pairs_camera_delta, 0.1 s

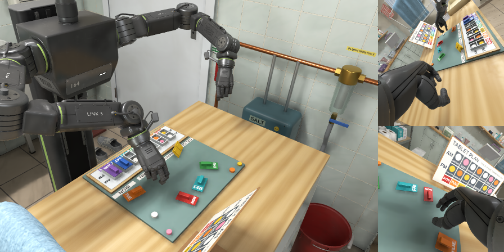R -86 144 891, 8 76 65, 60 48 -64, 22, tips 12 22 105, 19 57 106, 5 57 105, -8 34 56, -18 33 49. L 114 -106 1168, -5 83 56, 12 -55 82, 10, tips 15 -24 91, 15 -55 92, 5 -36 62, -8 -34 55, -18 -33 50. Base. Camera 699, 5 -82 -57

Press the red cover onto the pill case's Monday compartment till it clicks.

R: position x=+29 y=+8 z=-8 rotation rx=-0.7 ry=+18.2 rz=+10.6 grip=-1 thumb thumb_x=+0 thumb_y=+0 thumb_z=+0 index index_x=+0 index_y=+0 index_z=+0 middle middle_x=+0 middle_y=+0 middle_z=+0 ring ring_x=+0 ring_y=+0 ring_z=-1 little little_x=+1 little_y=+0 little_z=+1 | L: position x=+0 y=+0 z=+0 rotation rx=+0.0 ry=+0.0 rz=+0.0 thumb thumb_x=+0 thumb_y=+1 thumb_z=+0 index index_x=+0 index_y=+1 index_z=+0 middle middle_x=+0 middle_y=+0 middle_z=+0 ring ring_x=+0 ring_y=+0 ring_z=+0 little little_x=+0 little_y=+0 little_z=+0 | base forward=+0 left=+0 turn_left=+0.0
